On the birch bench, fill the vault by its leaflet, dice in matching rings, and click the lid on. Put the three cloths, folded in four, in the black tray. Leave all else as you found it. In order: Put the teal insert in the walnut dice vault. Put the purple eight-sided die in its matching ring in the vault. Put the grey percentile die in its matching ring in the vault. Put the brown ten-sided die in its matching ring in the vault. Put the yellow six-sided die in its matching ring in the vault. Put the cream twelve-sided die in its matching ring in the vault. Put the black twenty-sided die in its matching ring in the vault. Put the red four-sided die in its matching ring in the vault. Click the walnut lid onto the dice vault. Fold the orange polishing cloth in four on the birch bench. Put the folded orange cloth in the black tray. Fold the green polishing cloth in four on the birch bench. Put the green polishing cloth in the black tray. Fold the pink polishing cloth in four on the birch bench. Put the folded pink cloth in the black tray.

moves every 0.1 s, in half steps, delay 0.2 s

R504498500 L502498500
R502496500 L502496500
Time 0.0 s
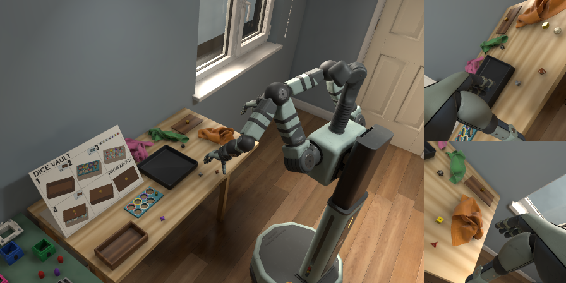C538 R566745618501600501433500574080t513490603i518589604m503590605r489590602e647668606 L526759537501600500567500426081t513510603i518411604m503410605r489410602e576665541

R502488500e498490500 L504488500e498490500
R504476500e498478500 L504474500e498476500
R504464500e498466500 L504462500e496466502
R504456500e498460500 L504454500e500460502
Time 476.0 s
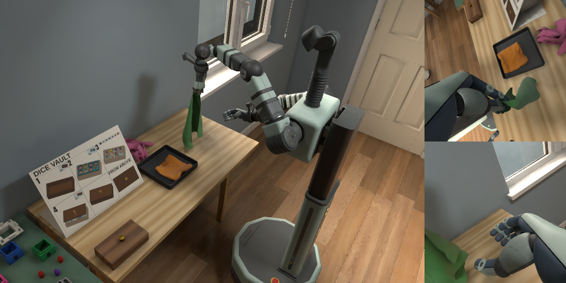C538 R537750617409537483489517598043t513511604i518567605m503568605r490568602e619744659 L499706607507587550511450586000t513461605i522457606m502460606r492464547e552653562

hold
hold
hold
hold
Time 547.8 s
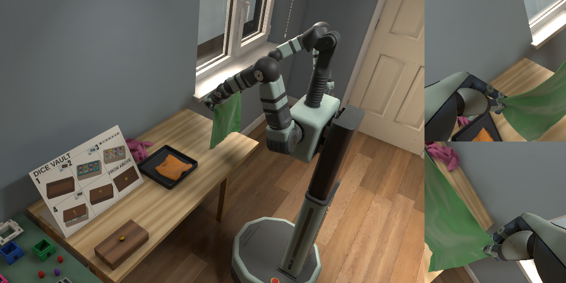C538 R553723647502600504410500543000t512537605i519542606m502540606r490538602e635636635 L520723600521594526577500437000t512460604i522457606m502461605r492464547e559633525

hold
hold
hold
hold
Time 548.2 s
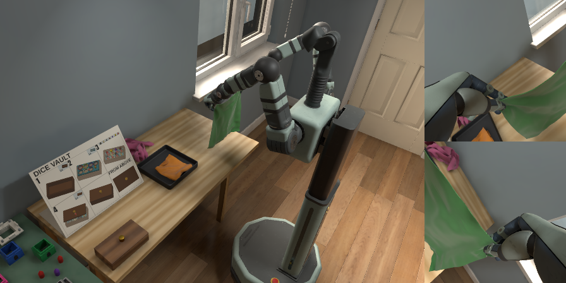C538 R553723647502600504410500543000t512537605i519542606m502540606r490538602e635636635 L520723600521594526577500437000t512460604i522457606m502461605r492464547e559633525

hold
hold
hold
hold
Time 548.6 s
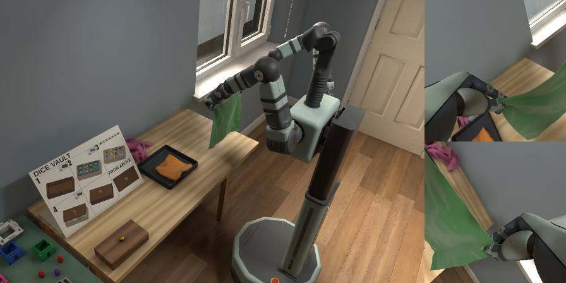C538 R553723647502600504410500543000t512537605i519542606m502540606r490538602e635636635 L520723600521594526577500437000t512460604i522457606m502461605r492464547e559633525

hold
hold
hold
hold
hold
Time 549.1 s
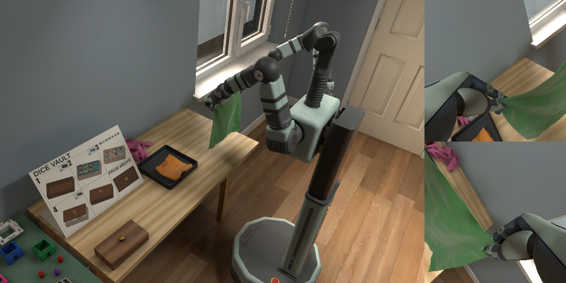C538 R553723647502600504410500543000t512537605i519542606m502540606r490538602e635636635 L520723600521594526577500437000t512460604i522457606m502461605r492464547e559633525

hold
R502502499502500499500 L502504499
R502508499504500499500 L499510498
R500512500506500498500 L497516500
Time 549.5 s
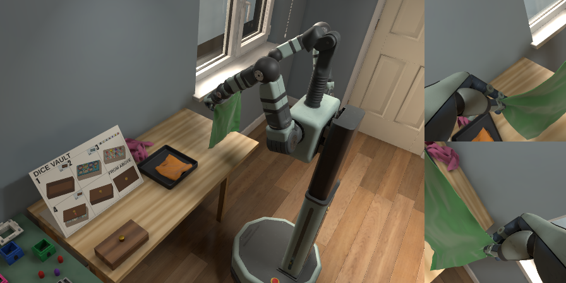C538 R553723647502600504410500543000t512537605i519542606m502540606r490538602e635636635 L520723600521594526577500437000t512460604i522457606m502461605r492464547e559633525

R501516502508500497500 L496518498
R501516502508500497500 L493518497
R500516500507500495500 L492518499502502499500
R494514499505500497500 L489516498
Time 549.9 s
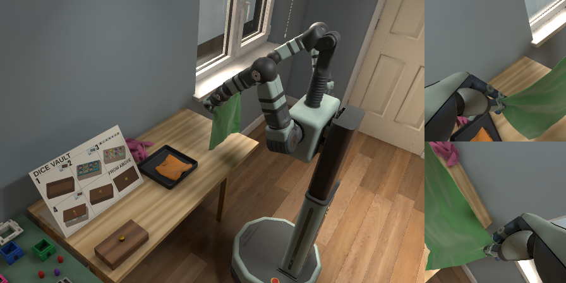C538 R553726648503600508410500543000t512537605i519542606m502540606r490538602e632636634 L519727600521594526577500437000t512460604i522457606m502461605r492464547e557634526

R490514500506500498500 L485512496
R486514498 L482510495
R483512497 L480510497
R482510498 L480510497
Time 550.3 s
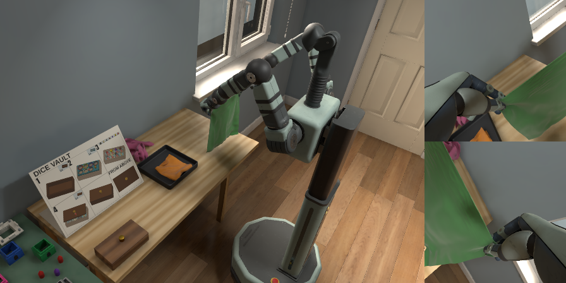C538 R552729648506599512410500543000t512537605i519542606m502540606r490538602e627636633 L516730600522594526577500436000t512460604i522457606m502461605r492464547e552636527

R482510498 L480510497
R480510497 L480510497
R480510497 L482510498
R480512499 L483510500
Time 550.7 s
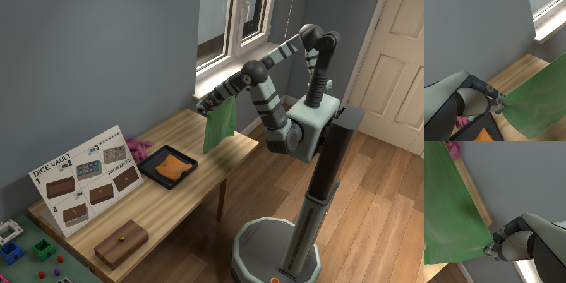C538 R547732648506599513410500543000t512537605i519542606m502540606r490538602e622638632 L511733599522594526577500436000t512460604i522457606m502461605r492464547e549638528

R481512501e474516508 L484512501
R483514504e475516510 L486512505
R485514506e477514509 L487512506
R486514508e476516507 L486512508
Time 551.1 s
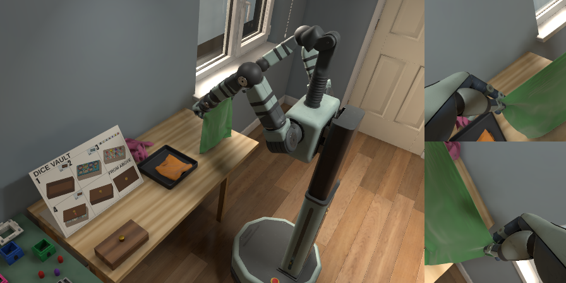C538 R542735648506599513410500543000t512537605i519542606m502540606r490538602e617640632 L507736599522594526577500436000t512460604i522457606m502461605r492464547e545641529

R486514508 L486514508
R486514508 L487514506
R486516508 L489514508
R484514509500502500500 L487514509
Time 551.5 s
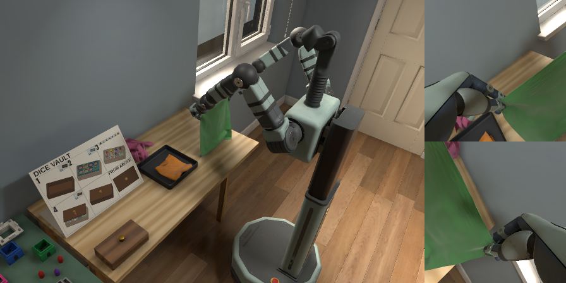C538 R539738649506599513410500543000t512537605i519542606m502540606r490538602e613643634 L504739601522594526577499436000t512460604i522457606m502461605r492464547e542643531

R486514508 L487514509
R486514508500500500500 L486514508
R486516508 L487512506
R489512508 L491510504
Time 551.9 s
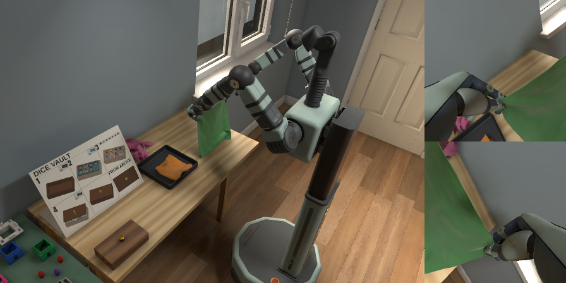C538 R535742651506599512410500543000t512537605i519542606m502540606r490538602e609646635 L501742603522594526577499436000t512460604i522457606m502461605r492464547e539646533

R493508505 L495506503
hold
hold
hold
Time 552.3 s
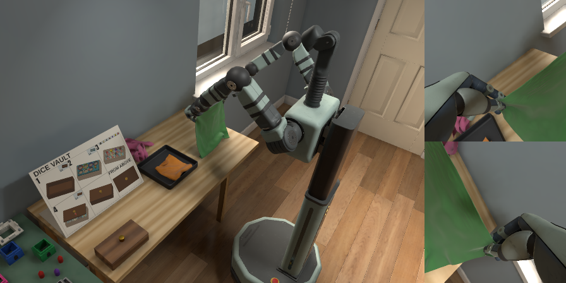C538 R533744653506599513410500543000t512537605i519542606m502540606r490538602e606648636 L498744604522594526577500436000t512460604i522457606m502461605r492464547e536649535

L502498499
hold
hold
hold
hold
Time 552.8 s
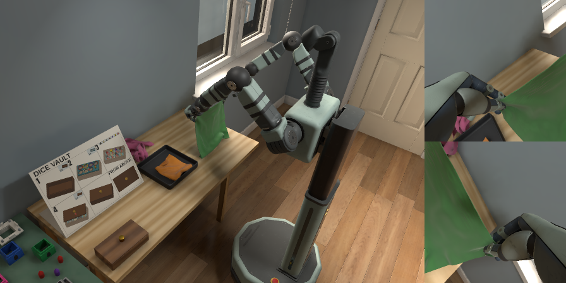C538 R533744653506599513410500543000t512537605i519542606m502540606r490538602e605648636 L498744604522594526577500436000t512460604i522457606m502461605r492464547e536649535

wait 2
R497504502 L498504501
R493510505 L495510506
R490516510498502501500 L488516511
R485520513 L484518511
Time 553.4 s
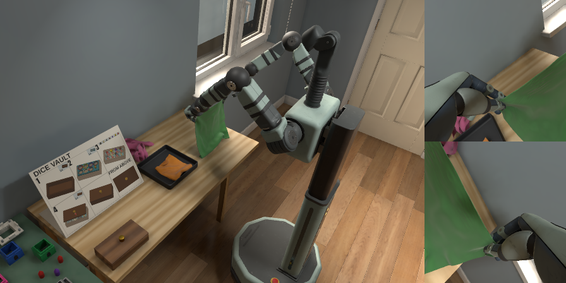C538 R532745653506599513410500543000t512537605i519542606m502540606r490538602e605649636 L498745605522594526577500436000t512460604i522457606m502461605r492464547e536649535

R485522513498502501500 L484522511
R484522511498500501500 L485522510
R486520512498500501500 L485520510501498502500
R486520512498502501500 L485520510
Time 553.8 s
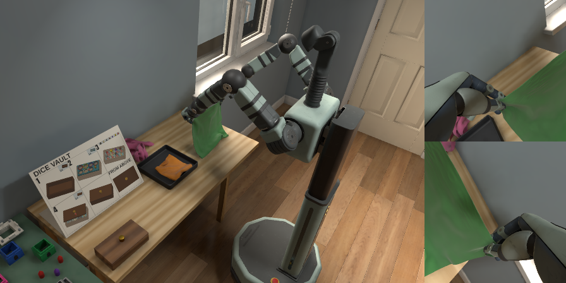C538 R529749656505599511410500544000t512537605i519542606m502540606r490538602e602653637 L494749607522594526577500436000t512460604i522457606m502461605r492464547e533653538

R486520512498502501500 L485522513
R484522511498502501500 L484520511
R484522511498500501500 L484520511
R485522513498500501500 L484522511
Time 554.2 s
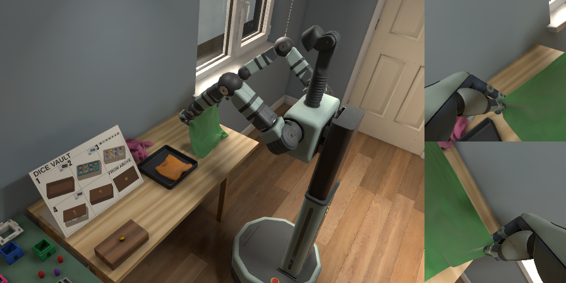C538 R525754658505599510411500545000t512537605i519542606m502540606r490538602e598657639 L491754610522594527577500437000t512460604i522457606m502461605r492464547e530658541

R485522513497502502500 L485522513
R485520513 L486520512
R486520512 L485520510
R486522512498500501500 L484520511
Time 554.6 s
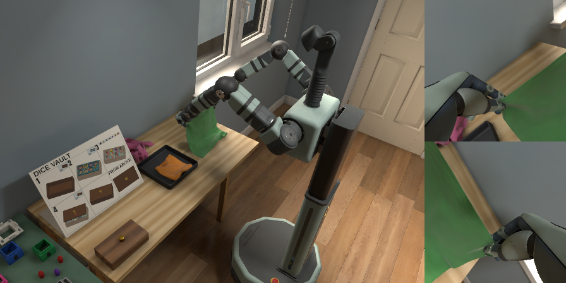C538 R521759661504600508411500545000t512537605i519542606m502539606r490538602e595663641 L487759613522594527577500437000t512460604i522457606m502461605r492464547e527664544

R485522513 L484520511500500503500
R485520513498502501500 L485520510
R490516510 L489516508
R495510506 L493510505
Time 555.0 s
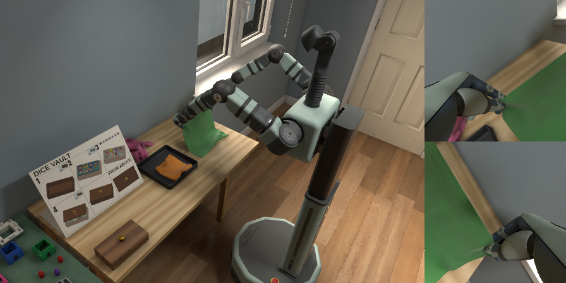C538 R517764664504600507411500545000t512537605i519542606m502539606r490538602e592668642 L483764615521594526577500437000t512460604i522457606m502461605r492464547e525669546

R498504501 L497504502
hold
hold
R503498500498500501500
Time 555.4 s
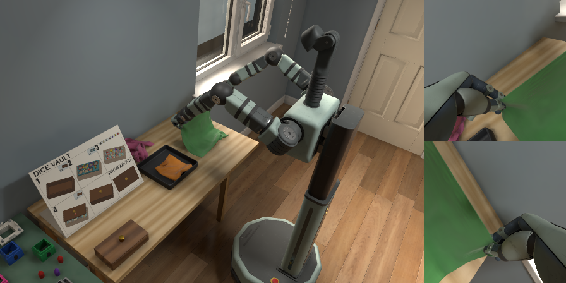C538 R516766665504600507411500546000t512537605i519542606m502539606r490538602e591671643 L481766617521594526577501437000t512460604i522457606m502461605r492464547e524673548

hold
hold
hold
R507504495501500502500 L507502495501500502500
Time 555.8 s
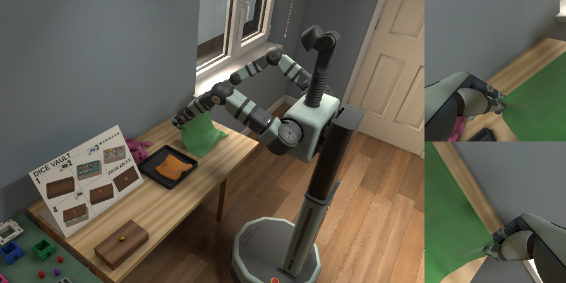C538 R516766665503600506411500546000t512537605i519542606m502539606r490538602e591671643 L481766617521594526577501437000t512460604i522457606m502461605r492464547e524673548

R511508492502502503500 L511508492502500503500
R516514489502502506500 L516512489503500505500
R521516488503502508500 L520518486503500508500
R522518487503502508500 L521520485503500508500
R522518487501502509500 L522520487503500508500
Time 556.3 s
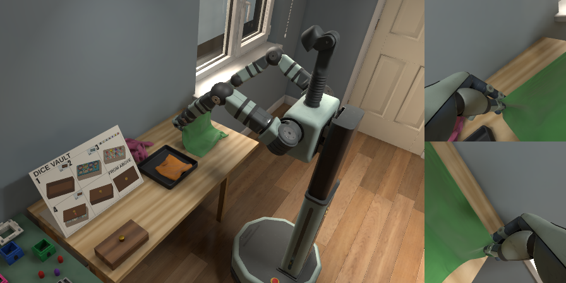C538 R517768664501600507412498547000t512537605i519542606m502539606r490538602e591671643 L483768615519594528577503437000t512460604i522457606m502461605r492464547e524673547

R520520486501500509500 L522518487503500508500
R521520488504502509500 L522520487503500508500
R522520487503502508500 L522520487503500508500
R521520485503502508500 L521520488503500508500
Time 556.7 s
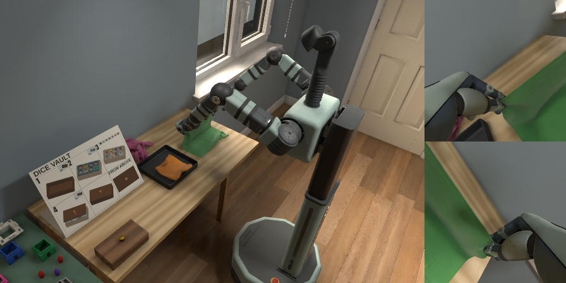C538 R521772661495600508412491547000t512537605i519542606m502539606r490538602e592672645 L487772613513595530577509437000t512460604i522457606m502461605r492464547e524673548

R521520485503502508500 L520518486505500507500
R521520488503500508500 L521520485505500507500
R521520488503500508500 L521520485505500507500
R521520488504502509500 L521520488505500507500
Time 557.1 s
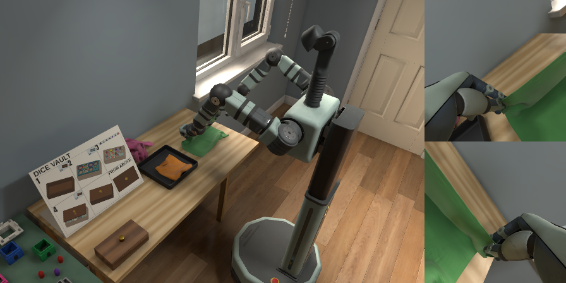C538 R525777658489599511414485548000t512536605i519542606m502539606r490538602e591674645 L491777610508594532577515437000t512460604i522457606m502461605r492464547e523675548

R520520486504500509500 L520520486506500508500
R520520486503500508500 L520522486506500508500
R520520486505500507500 L520522486506500508500
R521520488506500508500 L521522488505500507500
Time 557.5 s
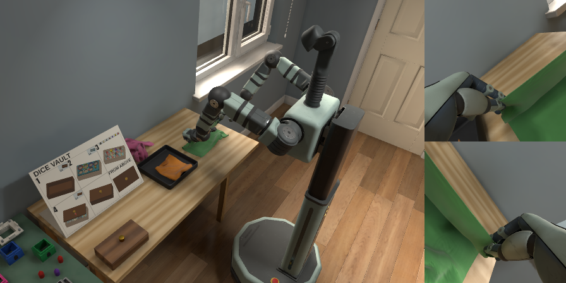C538 R529781656483598514415478548000t512536605i519542606m502539606r490538602e590677646 L495781607503593536576521438000t512460604i522457606m502461605r492464547e522678548

R522522487506500508500 L522520487505500507500
R521520488503500508500 L520520486507500507500
R520520486503500508500 L520520486507500507500
R518520487505500507500 L520522486505500507500
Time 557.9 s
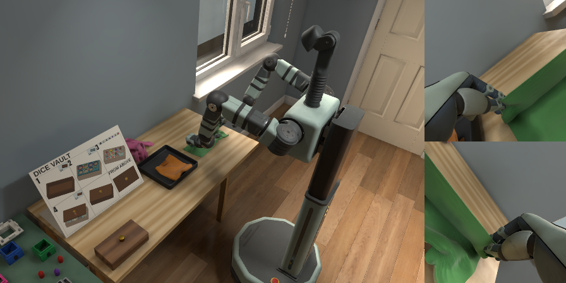C538 R533786653478596517416472547000t512536605i519542606m502539606r490538602e589681646 L498786605498592539575527439000t512460604i522457606m502461605r492464547e520683548

R516518489505500507500 L518518490503502505500
R513510494 L511510492503502505500
R508504497 L507504495
hold
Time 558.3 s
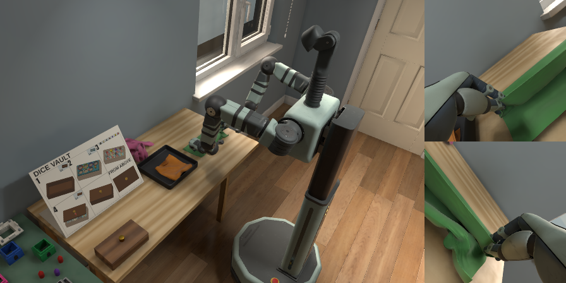C538 R536790651473594520418467546000t512536605i519542606m502539606r490538602e587686646 L502790602494590542573533440000t512460604i522457606m502461605r492464547e519689550

hold
hold
R503500498502502503500 L505500497501498502500
R507500495502502506500 L508500494503498505500
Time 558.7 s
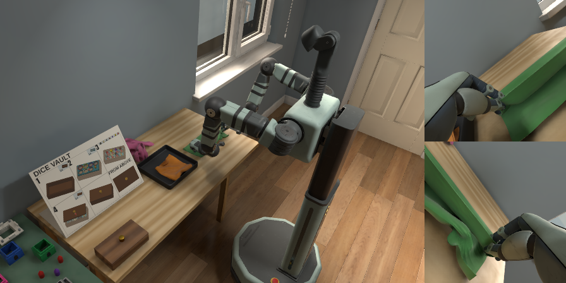C538 R537791651472594520418466546000t512536605i519542606m502539606r490538602e587687646 L502791602493590543573534440000t512460604i522457606m502461605r492464547e519690550

R513502494503500508500 L513504494505500507500
R513502494505500511500 L514504492504500509500
R513504491507500510500 L518506490505500511500
R513504491506500508500 L518504490505498511500
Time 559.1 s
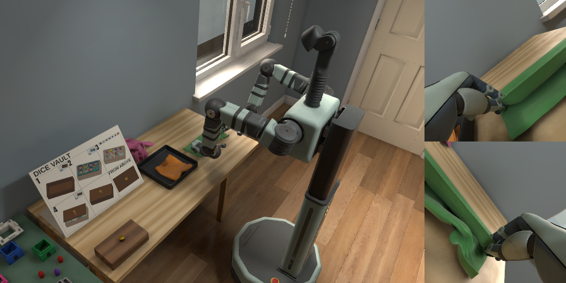C538 R538792650468592522420462546000t512536605i519542606m502539606r490538602e587689647 L504792601490589545572538442000t512460604i522457606m502461605r492464547e520692551

R511502492504500509500 L514504492505498507500
R508500494 L508502494503500505500
R505500497 L504502495502500503500
R500498497501500502500 L503500498
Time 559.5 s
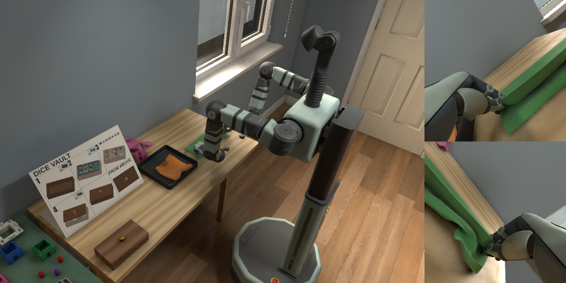C538 R540792648462589525422455544000t512536605i519542605m502539606r490538602e587693648 L506793600484586548570544444000t512460604i522457606m502461605r492464547e521698554

hold
R502500499
hold
hold
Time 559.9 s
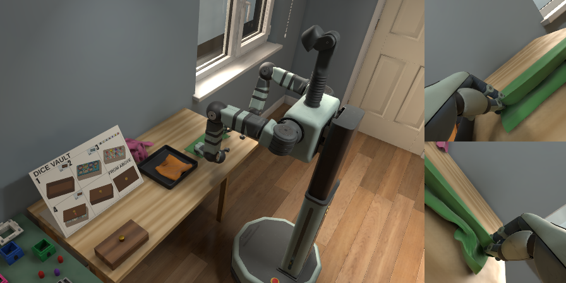C538 R540792648462589526423454544000t512536605i519542605m502539606r490538602e587694648 L506793599483586548569545444000t512460604i522457606m502461605r492464547e522699556

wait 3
Rt502513495i498493497m502496497r499502500 Lt502488495i496508497m502504497
R503498498499500498500t501501498i499502499m501505499r499509501 L503496498t501501499i499497500m503495499r500501503
R503496498t501488500i499512500m501516500r499516501 L503496498497500500500t501512500i499489500m502485501r500502506
R503494498498500497500t501484500i499513500m500515500r500517500 L503496498t499521500i498486500m501484501r500501506
R505494497t501484500i499517499m501513499 L503496498498500497500t498524501i498488499m502482501r500501505
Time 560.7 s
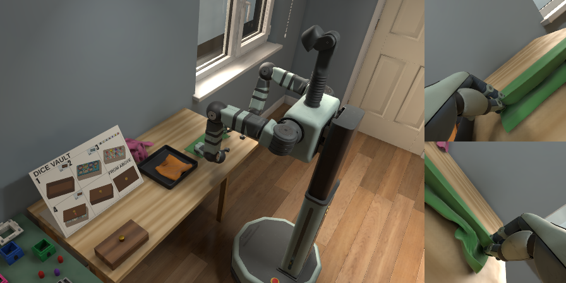C538 R540793648462589525422455544000t512536605i519542605m503541606r489541602e587694648 L507793599483586548569545444000t513459604i522456606m503459605r492464548e522699556

R505494497498500497500t500491500i499510499m501508499r501507499 L503496498t499514500m501491500r500501503
Rt500497500m500504500 L502496496497502500500t500505500i499497499m501497499
R503496500500500497500 Lr500500501
Rt500501500i500499500 L503498498t500499500m500501500
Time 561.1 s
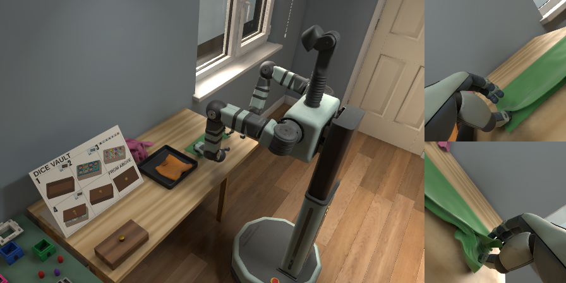C538 R541792648464590524422457545026t513519604i518559605m504558605r489558602e587693648 L507792599484587546570543443027t512480604i520441606m505441606r492466554e521697554

R502498499500500500500
hold
hold
hold
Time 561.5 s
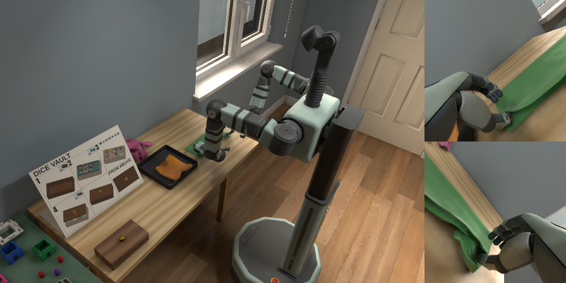C538 R541792648465591524421458545026t513520605i517559605m503559606r490560602e588692649 L507792599485588546570542442027t513480604i520441605m505441605r492466555e521696554

R507496495499500498500 L505496497499498498500
R511492492498500497500 L510494493498498497500
R516488489497500495500 L514492488495498496500
R520486486497498492500 L515490487492500496500
R518484487496498491500 L515488487491500494500
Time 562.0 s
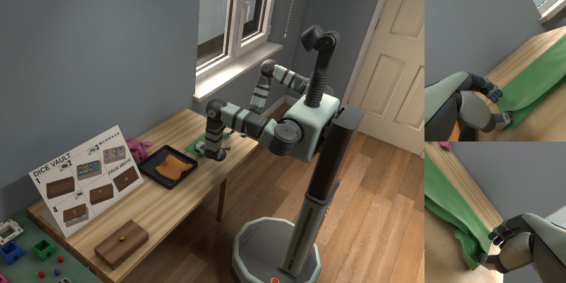C538 R542791647467591523420460545026t513520605i517558605m503559606r490560602e588691649 L508792598486588544571541442026t513480604i520441605m505441605r492466555e521695554

R515482487494498492500 L515488487491498494500
R514482488495498493500 L512486489492498496500
R511480492495496493500 L509482489490500497500
R508482494494496492500 L509480491490500497500
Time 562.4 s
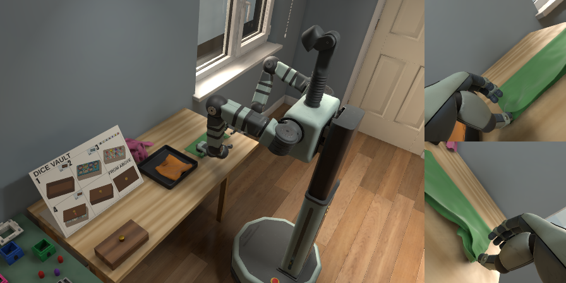C538 R546788644472594519418466546026t513520605i517558605m503559606r490560602e591688651 L511790595489592539573534440026t513480604i520441605m505441605r492466555e520689551

R505480494495496493500 L507478493490500497500
R507480495494496495500 L504478492490500497500
R507480495494494495500 L505478494490502497500
R508480494494494495500 L505480494490502497500
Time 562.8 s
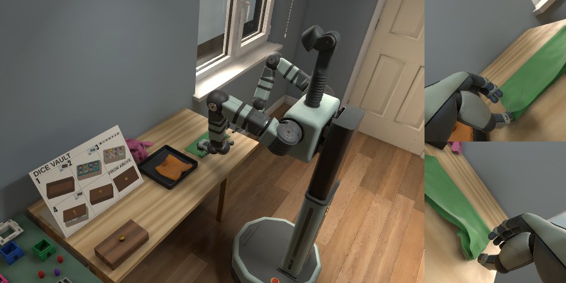C538 R547784643476596515415472544026t513520605i517558605m503559606r490560602e593681651 L512786594491594532573528438026t513480604i520441605m505441605r492466555e521682548

R507480495495496493500 L504480492490500497500
R505484494497496495500 L504482492493500497500
R504488495498498497500 L504488495494500499500
L500494497
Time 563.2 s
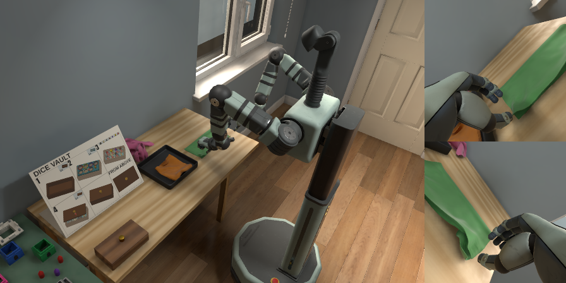C538 R548780643480597511412478542026t513520605i517558605m503559606r490560602e596674651 L513782592493596526573522436026t513480604i520441605m505441605r492466555e522674546

L502498499499500498500
hold
hold
R494496495499494498500t500498500i500502501m500501500r500502500 L498492497498504501500t500503500i500498500m500497500
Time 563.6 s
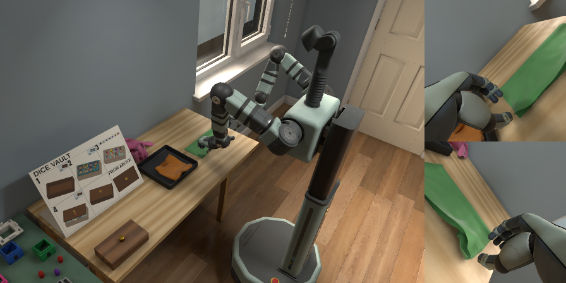C538 R549779642481598510412479542026t513520605i517558605m503559606r490560602e596672651 L513781592494597524574520436026t513480604i520441605m505441605r492466555e524672546

R486492490498486497500t500495500i500506501m500505500r500505500 L493486493498510501500t500506500i500494500m500494500
R479488488498480497500t500491500i500509500m500508500r500508500 L488480486496516501500t500507500i500494500m500493500
R474486484499476496500t500493500 L484478484496520501500
R470484482498474494500 L483474483496520501500
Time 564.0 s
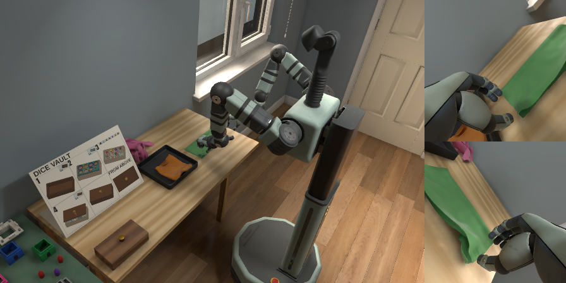C538 R547778641482598507409481536032t513517605i518562606m503562606r490563602e597671651 L512779591495597523570520432034t513484604i520437605m505437605r492466555e524670544

R469484480498472494500i500501500 L483474483496520501500
R470484482498472494500 L481472484496522501500
R473486482498472494500 L481474484496522501500
R472488481498474497500 L483474483494520502500
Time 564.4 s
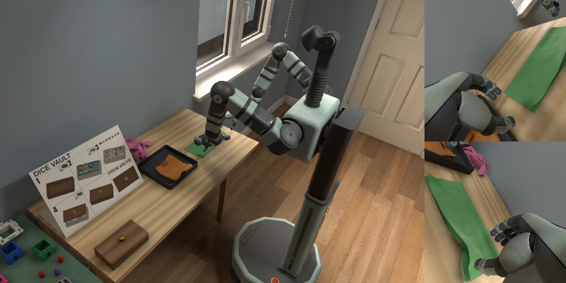C538 R540776637486599503403486518043t512511605i518568605m503567606r490568602e599669650 L508774588498598520559518421040t513487604i520435605m505434605r492466555e523666538

R471490479499474496500 L483476483494520502500
R470496477499474496500 L483478483497520502500
R468500476499474496500 L482482481497522502500
R469504473500474497500 L480486482497522502500
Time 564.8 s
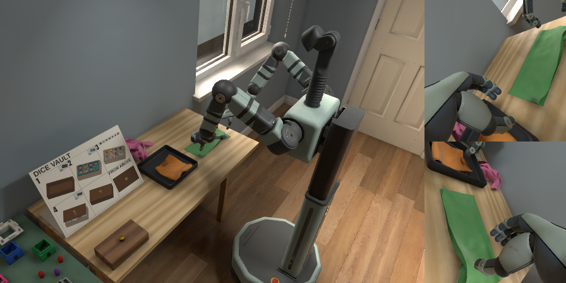C538 R534773633490599500401490499043t513511605i518568605m503567606r490568602e598668649 L504769584500599517546515412041t513487604i520434605m505434605r492466555e525661532

R469504473502472499500 L480490482497520502500
R470504472500472497500 L482492481498520501500
R470504472500474497500 L481492479498522501500
R470504472500474497500 L481494479497522502500
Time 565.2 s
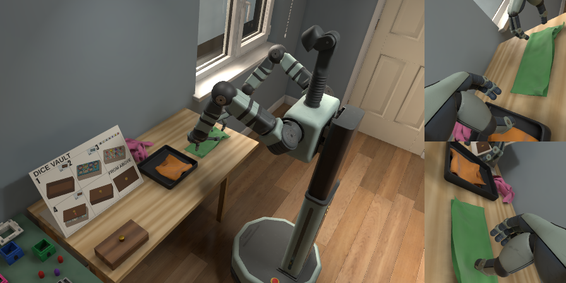C538 R527775627492600499403492478043t513511605i518568605m503567606r490568602e594670647 L500766580500599515532514406041t513487604i520434605m505434605r492466555e524660528

R469504473500474497500 L481496479497520502500
R469504473502472499500 L480496482497520502500
R469506473503474498500 L480494482498522501500
R470504472502474496500 L482494481498522501500
